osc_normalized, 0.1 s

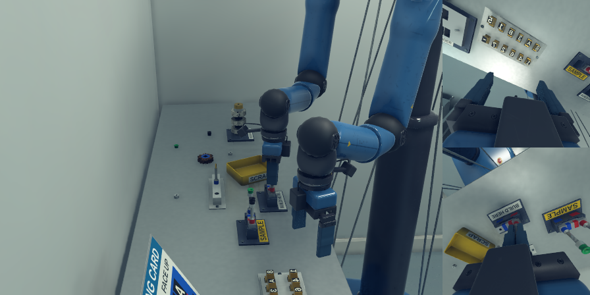R 374 68 89, 0 0 -100, 53 85 0, 7. L 450 420 149, 0 0 -100, 0 -100 0, 94. Base. Camera 886 1144 735, -29 -86 -42, -94 33 -2

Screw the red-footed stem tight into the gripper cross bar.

[0.000, 0.000, 0.000, 0.001, -0.001, -0.326, 1.00, 0.000, 0.000, 0.000, 0.000, 0.000, 0.000, -1.00, 0.000, 0.000, 0.000]
